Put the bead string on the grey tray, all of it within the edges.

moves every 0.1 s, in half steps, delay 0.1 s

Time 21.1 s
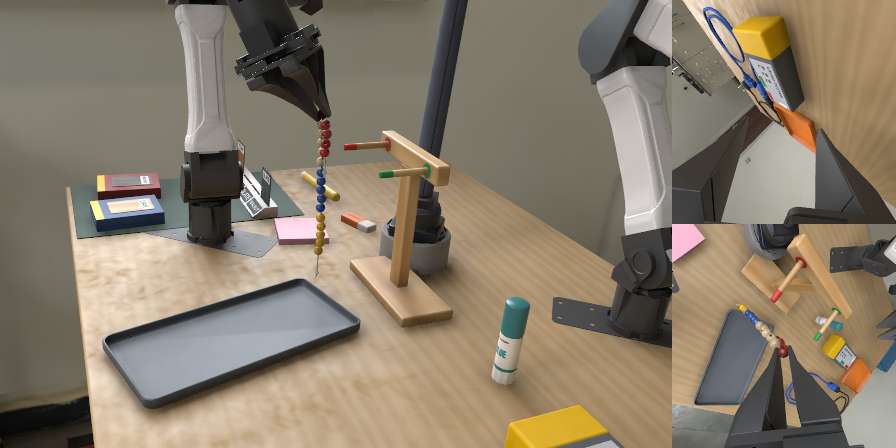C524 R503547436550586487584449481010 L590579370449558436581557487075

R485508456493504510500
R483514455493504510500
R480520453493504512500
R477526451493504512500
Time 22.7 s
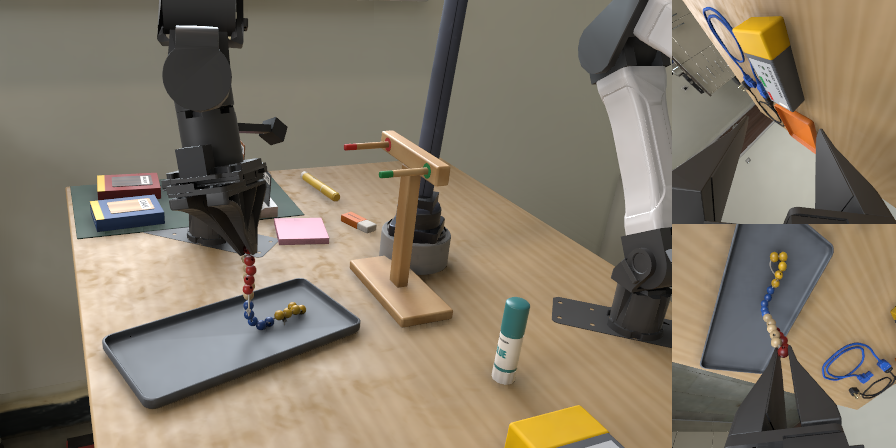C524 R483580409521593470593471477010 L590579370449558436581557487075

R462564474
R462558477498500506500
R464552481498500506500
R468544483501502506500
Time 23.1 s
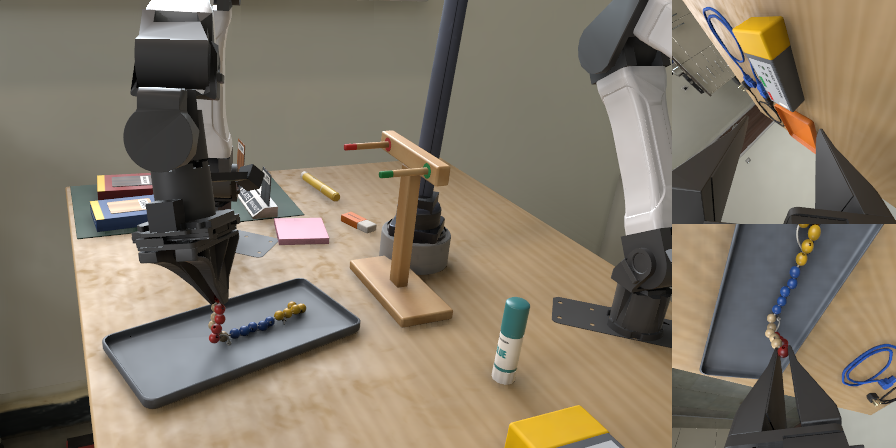C524 R476592404518593469594475477010 L590579370449558436581557487075

R471536486
R474528488500500503500
R478522493
R482518494500500503500
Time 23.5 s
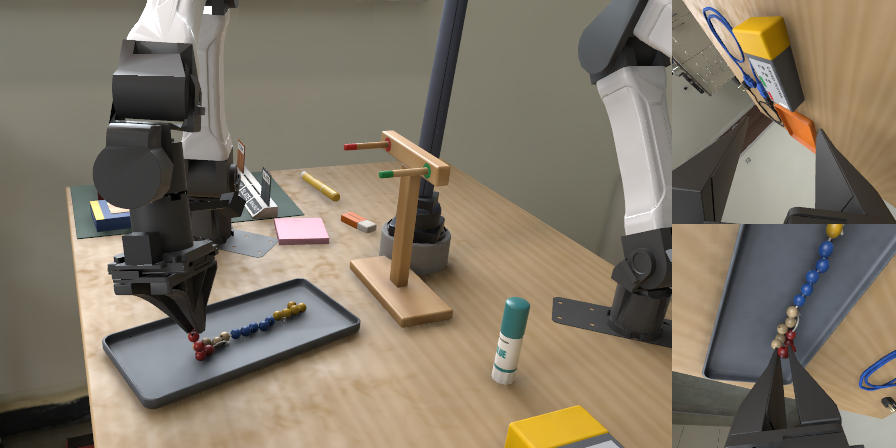C524 R470599401515594469594477476010 L590579370449558436581557487075

R485514496
R490510497
hold
hold
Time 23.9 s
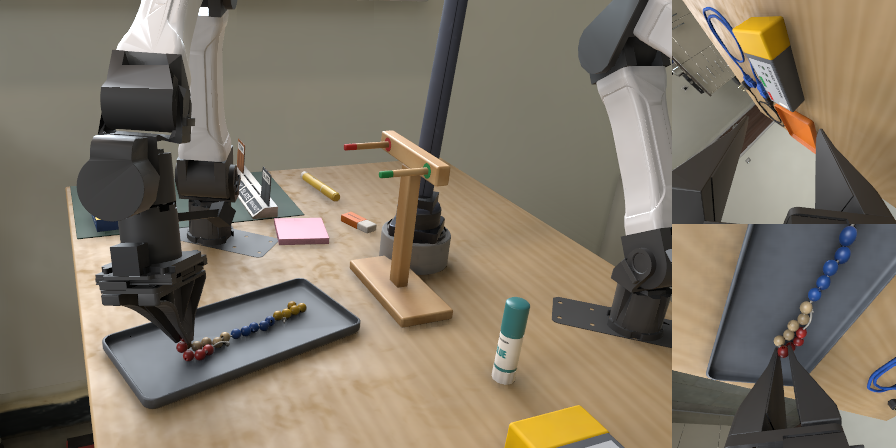C524 R467601400514594469595478476010 L590579370449558436581557487075

hold
hold
hold
hold
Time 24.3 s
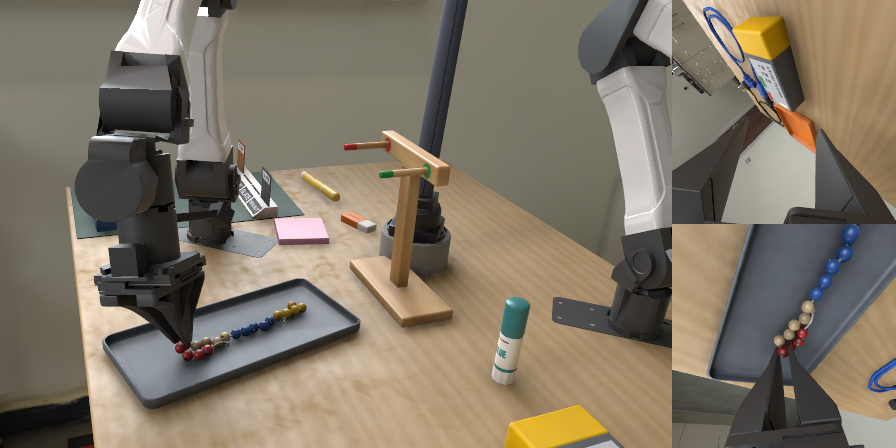C524 R467601400514594469595478476010 L590579370449558436581557487075

R498504499500500500517
hold
hold
hold
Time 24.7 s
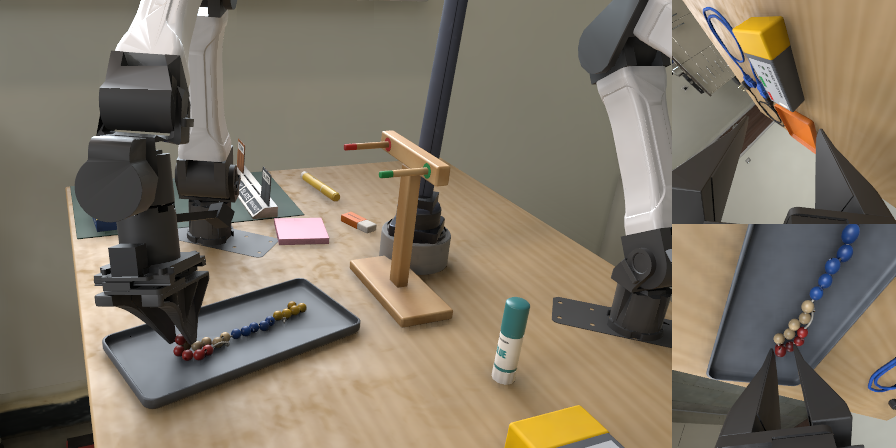C524 R467601400514594469595478476027 L590579370449558436581557487075

R497492500500500500504
R498474503
R498446506500500500506
R497418508
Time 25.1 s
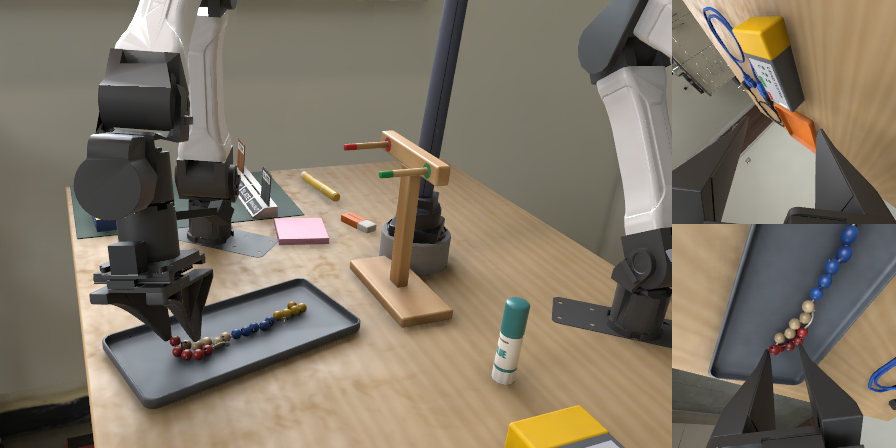C524 R467600400514594470595478476031 L590579370449558436581557487075

R498402509497500500505
R500402510
R497416510
R496436509
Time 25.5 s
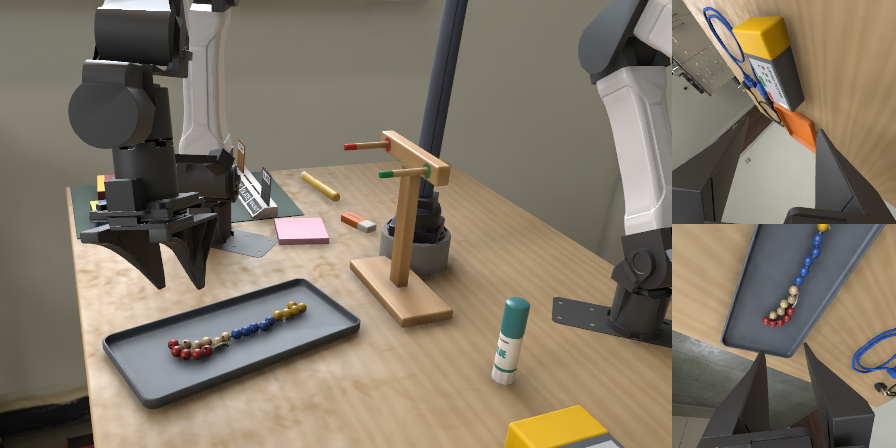C524 R467581402514594469595478476042 L590579370449558436581557487075

R498458509
hold
R499490502497500500503
hold
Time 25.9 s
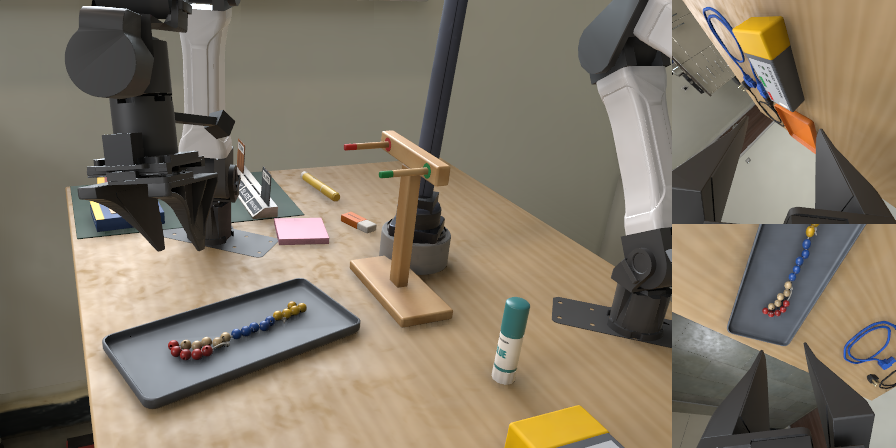C524 R467575403514594470595479476042 L590579370449558436581557487075

hold
hold
hold
hold
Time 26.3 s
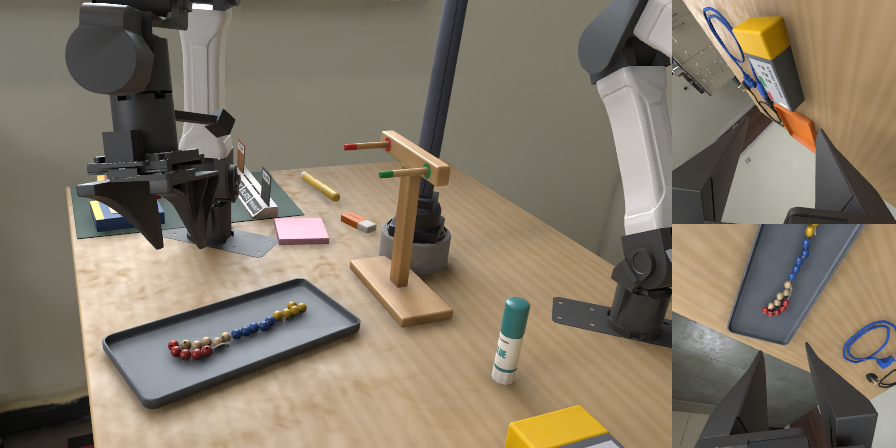C524 R467575403514594469595478476045 L590579370449558436581557487075

hold
hold
hold
hold
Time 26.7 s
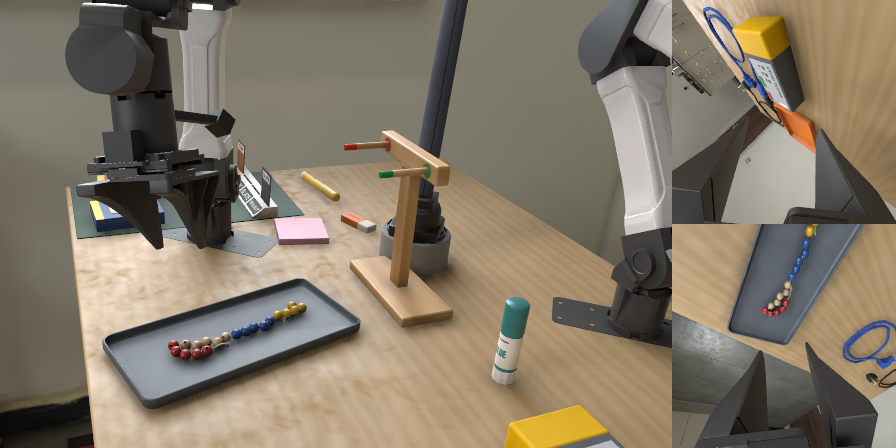C524 R467575403514594469595478476045 L590579370449558436581557487075

hold
hold
hold
hold
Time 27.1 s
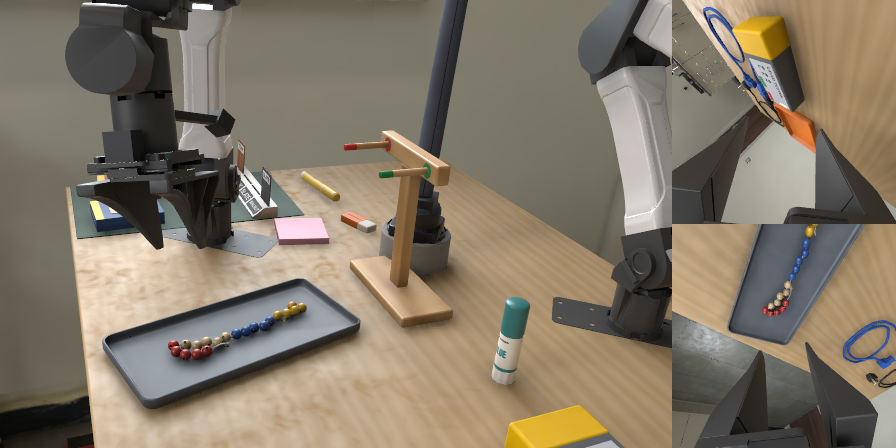C524 R467575403514594469595478476045 L590579370449558436581557487075

hold
hold
hold
hold
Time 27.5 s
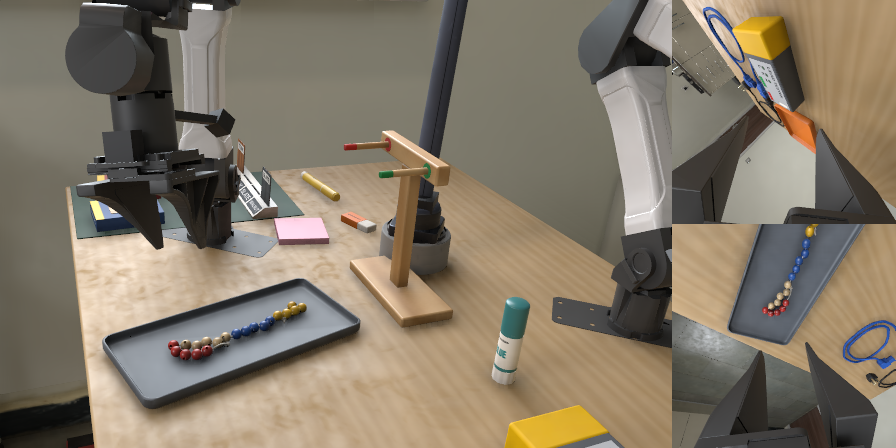C524 R467575403514594469595478476045 L590579370449558436581557487075

done
